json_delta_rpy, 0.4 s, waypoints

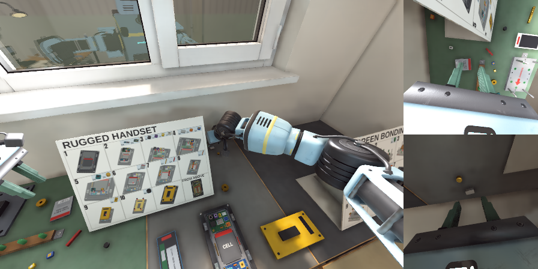R 681 -86 51, 45 16 -88, -33 94 0, 47. L 411 440 176, 2 -20 -98, -99 -11 0, 35. Base. Head -3 41. Camera 190 -4 536, 75 -4 -66, -5 -100 0

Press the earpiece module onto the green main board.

{"right": {"position": {"x": 0.2, "y": 0.1, "z": -0.3}}, "left": {"position": {"x": 42.5, "y": 16.7, "z": -91.6}, "rotation": {"roll": 0.4, "pitch": -0.4, "yaw": -1.5}, "grip": 0.36}}
